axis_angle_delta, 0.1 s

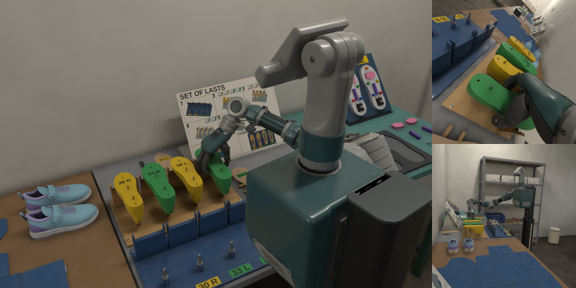R 593 -135 95, 0 0 -100, 12 99 0, 70, tips 15 4 124, 24 89 126, 6 90 125, -10 40 66, -21 39 60. Base. Camera -324 462 880, 71 -46 -53, -56 -83 -3

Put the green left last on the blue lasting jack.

position: 0.0 0.0 0.0; gripper: 6.2; thumb: 0.0 0.5 0.0; index: 0.0 -0.4 0.0; middle: 0.0 -0.5 0.0; ring: 0.0 0.0 0.0; little: 0.0 0.0 0.0
base: 0.0 0.0 0.0
